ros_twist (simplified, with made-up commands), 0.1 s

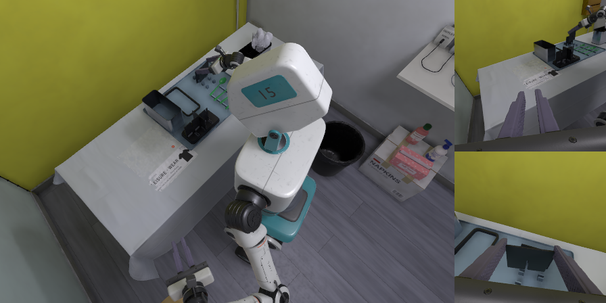R 641 -450 904, 82 -5 -57, -6 -100 0, 91. L 206 399 1047, 73 -53 -44, -59 -81 0, 20. Base. Camera -19 447 1990, 24 -40 -88, -88 -48 -1

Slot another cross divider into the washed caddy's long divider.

right_twist: {linear: {x: -0.050, y: 0.141, z: 0.107}, angular: {x: -0.01, y: -0.01, z: 0.77}}
right_gripper: {position: 0.085}
left_twist: {linear: {x: 0.000, y: 0.000, z: 0.000}, angular: {x: 0.00, y: 0.00, z: 0.00}}
left_gripper: {position: 0.020}
cmd_vel: {linear: {x: 0.000, y: 0.000}, angular: {z: 0.00}}
